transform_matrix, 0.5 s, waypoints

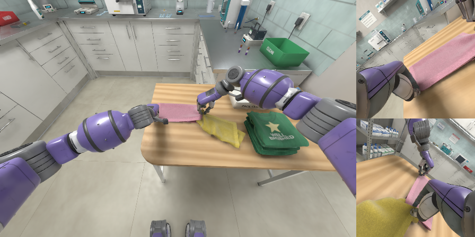R 562 -128 851, 0 0 -100, -1 100 0, 0, tips 15 37 123, 16 55 124, 7 45 63, -10 43 56. L 547 111 816, 14 0 -99, -99 1 -14, 0, tips 15 -41 123, 17 -52 124, 6 -44 66, -10 -41 58. Base. Head 0 52. Camera 161 0 1309, 62 0 -78, 0 -100 0
right matrix: -1.000 -0.006 0.000 0.562 -0.006 1.000 0.001 -0.128 0.000 0.001 -1.000 0.851; gripper: 0.000; thumb: 0.015 0.037 0.123; index: 0.016 0.055 0.124; middle: 0.007 0.045 0.063; ring: -0.010 0.043 0.056
left matrix: -0.006 -0.991 0.137 0.547 -1.000 0.006 0.001 0.111 -0.002 -0.137 -0.991 0.816; gripper: 0.000; thumb: 0.015 -0.041 0.123; index: 0.017 -0.052 0.124; middle: 0.006 -0.044 0.066; ring: -0.010 -0.041 0.058
base: 0.000 0.000 0.000
head: -0.002 0.902

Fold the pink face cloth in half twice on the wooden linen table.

right matrix: -1.000 -0.006 -0.001 0.562 -0.006 1.000 0.001 -0.128 0.001 0.001 -1.000 0.851; thumb: 0.016 0.046 0.120; index: 0.018 0.047 0.121
left matrix: -0.006 -0.991 0.137 0.551 -1.000 0.006 0.001 0.110 -0.002 -0.137 -0.991 0.826; thumb: 0.016 -0.048 0.120; index: 0.018 -0.046 0.121; middle: 0.006 -0.045 0.063; ring: -0.010 -0.042 0.056
